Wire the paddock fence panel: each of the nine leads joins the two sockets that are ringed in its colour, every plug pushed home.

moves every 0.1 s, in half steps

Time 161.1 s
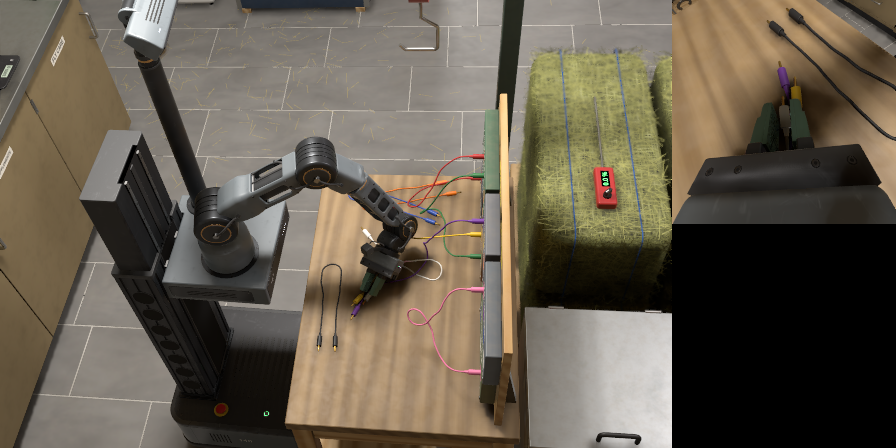C553 R479951523452551429417500556018e456856556

hold
hold
hold
hold
hold
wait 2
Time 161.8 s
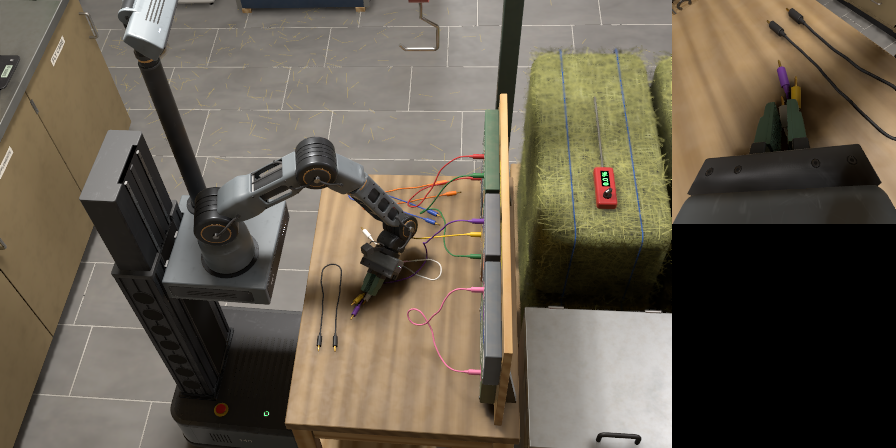C553 R479951523451551429417500556012e456856556

R509498494
R516498490
R518500488
R514500491
R507500494
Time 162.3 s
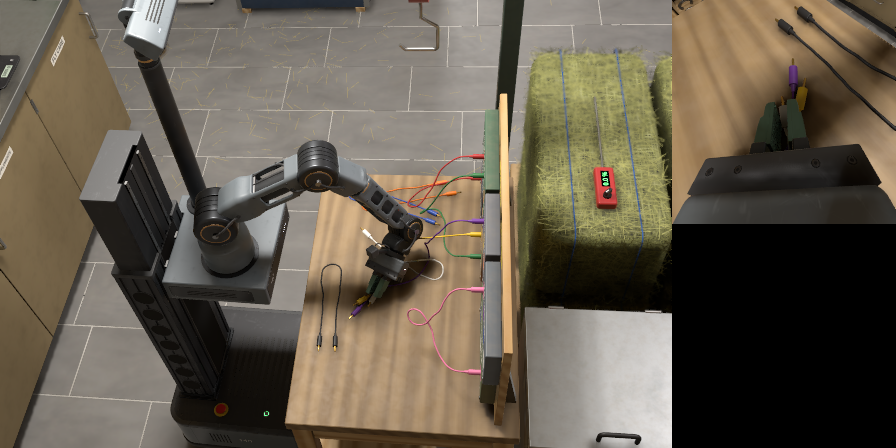C553 R483950520451551429417499556012e457857554

R501502498500498500510
hold
R500500500
hold
hold
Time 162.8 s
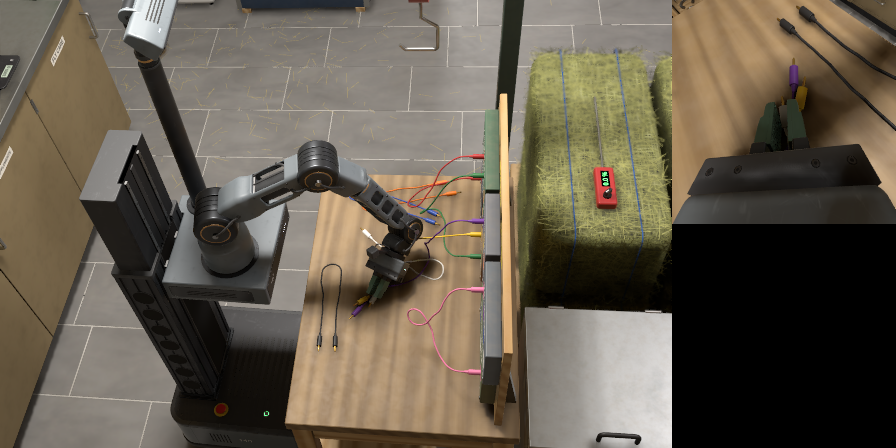C553 R483951520452551429417499556014e457857554

hold
hold
hold
hold
hold
R500502500
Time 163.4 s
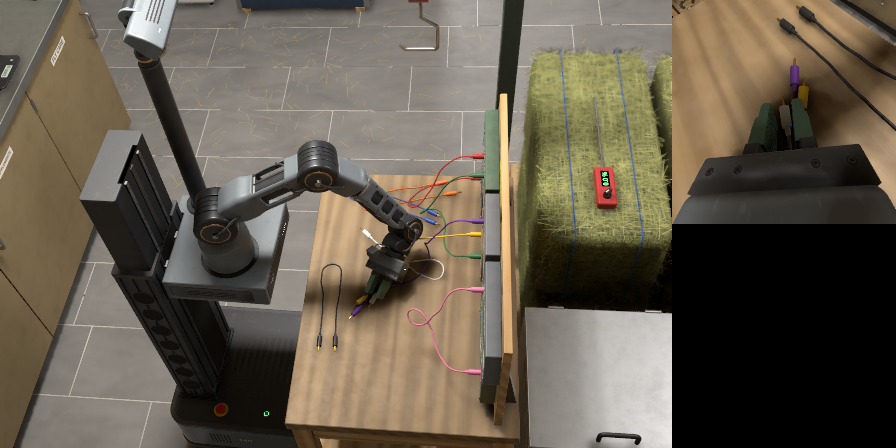C553 R483951520452551429417499556022e457857554

R502504500
R502504500
R500504500
R500506500
R500508500500500498478
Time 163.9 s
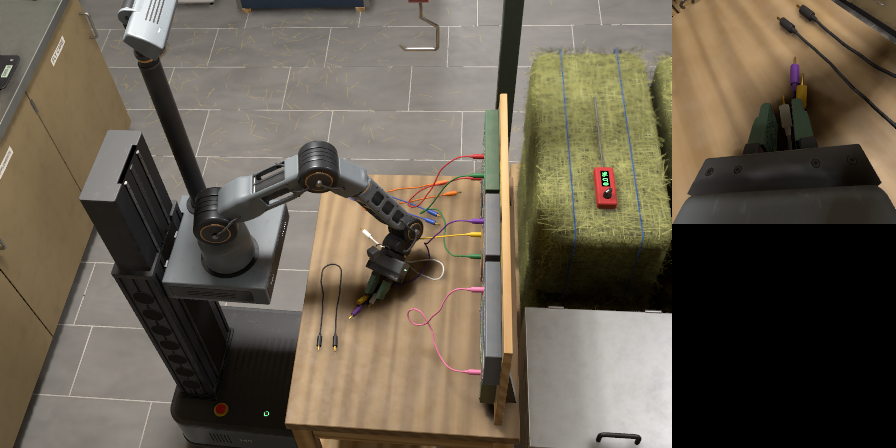C553 R483951520452551429417499556022e457858554

R500510500
hold
hold
R505508497501500498500
hold
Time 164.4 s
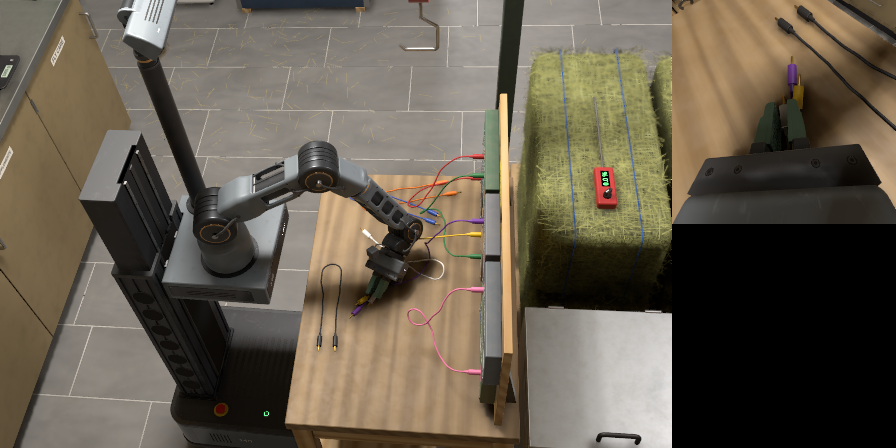C553 R482951521451551429417499556012e457858554

hold
hold
hold
hold
hold
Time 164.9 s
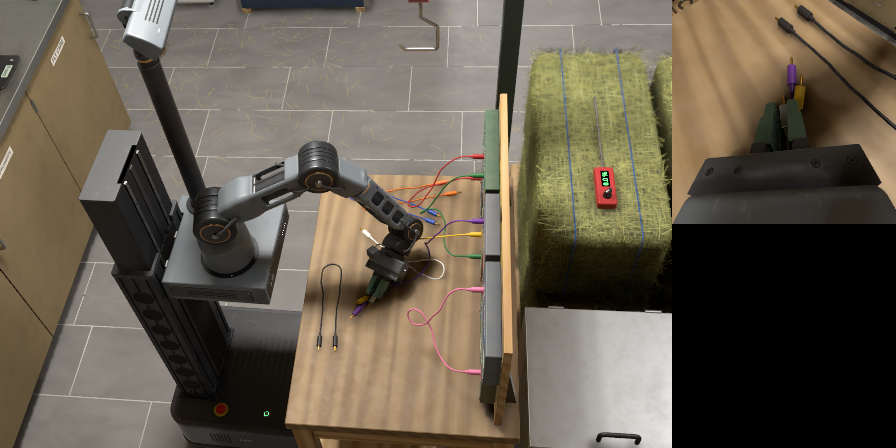C553 R483951520451551429417499556012e457858554

hold
hold
hold
hold
hold
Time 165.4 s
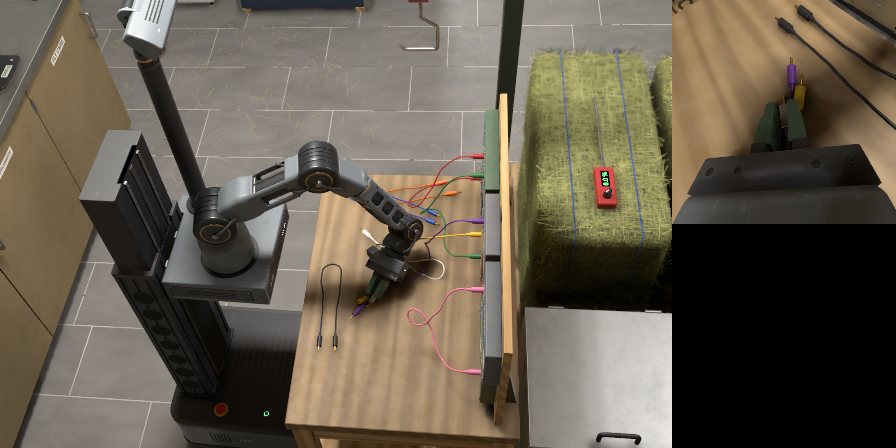C553 R483951520451551429417499556012e457858554

hold
hold
hold
hold
hold
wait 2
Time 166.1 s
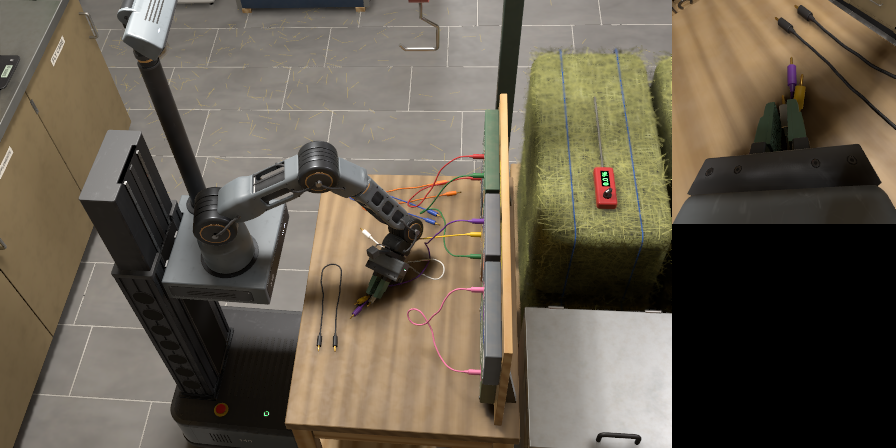C553 R483951520451551429417499556012e457858554

hold
hold
hold
hold
hold
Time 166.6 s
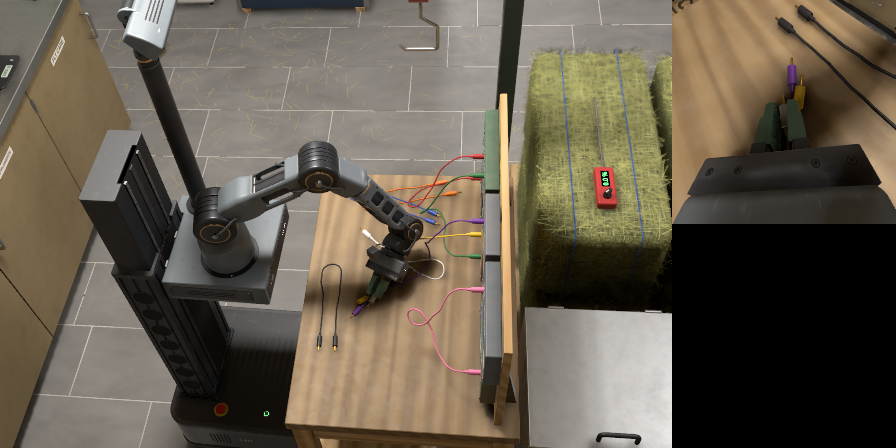C553 R483951520451551429417499556012e457858554

hold
hold
hold
hold
hold
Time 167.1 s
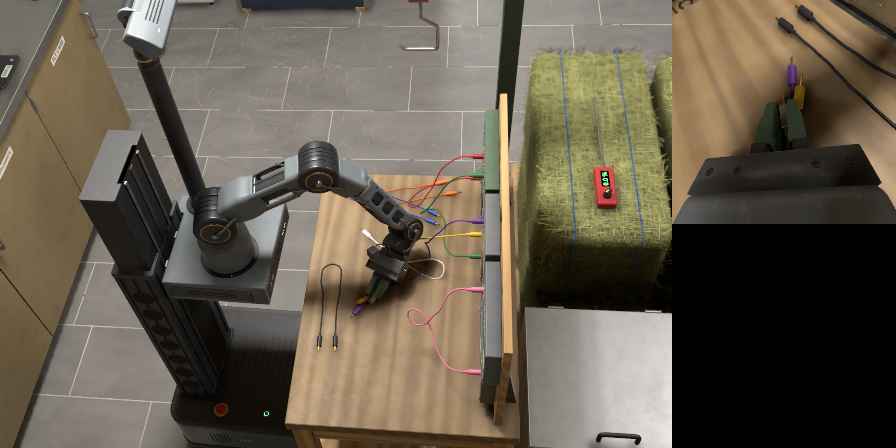C553 R483951520451551429417499556012e457858554

hold
hold
hold
hold
hold
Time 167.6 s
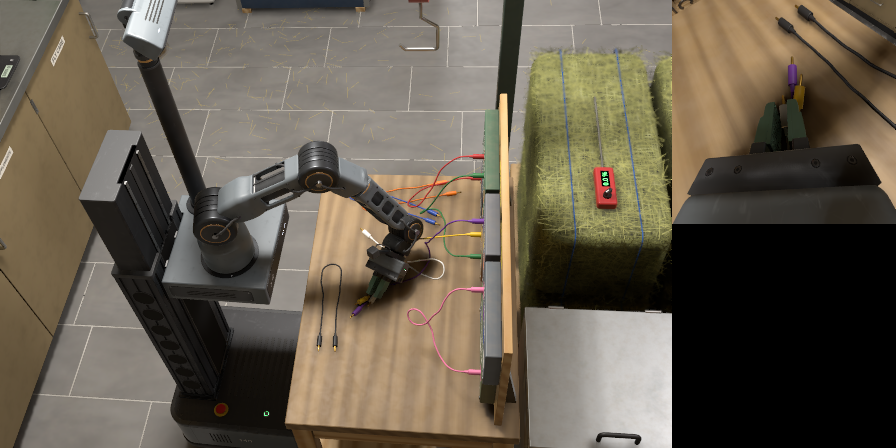C553 R483951520451551429417499556012e457858554

R507476494501494498500
R512442489505486497500
R518412479510470498500
R522398472512456499500
R526390471514448499500
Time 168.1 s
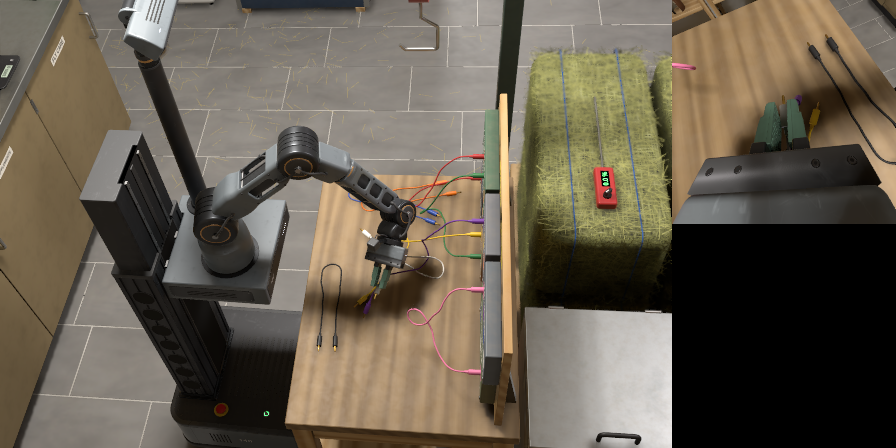C553 R487932515472558423406497533012e447843553

R525386476516448498500
R520384481514446499500
R516386488514446497500
R512390497516444496500
R511396504516440496500
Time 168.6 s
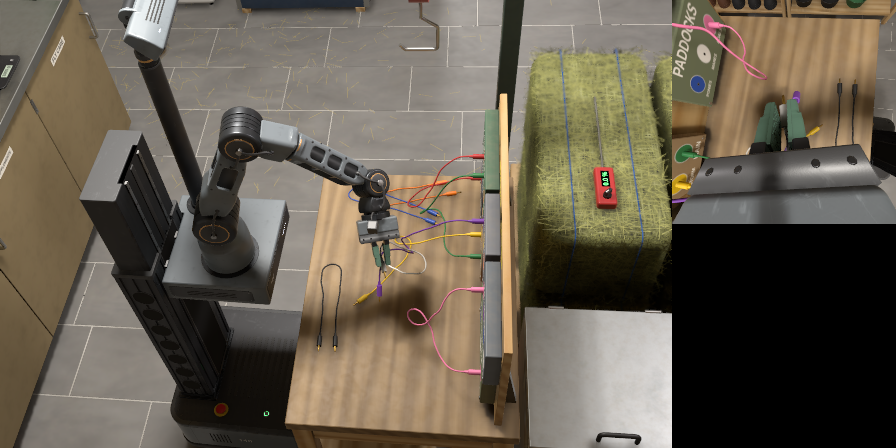C553 R491901512513569429402498481012e418822551

R509430504516438496500
R511470502516438496500
R508530490516440498500
R507580478516444500500
R507602459516450500500
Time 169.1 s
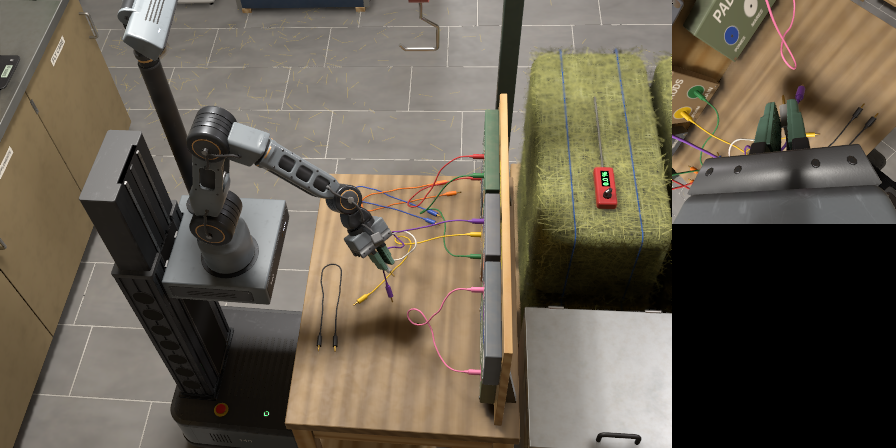C553 R493905509547577456426506433012e403817548

R510598446514456499500
R508574445507468496500
R510546455503480495500
R508524473501490498500
R504510489500496500500
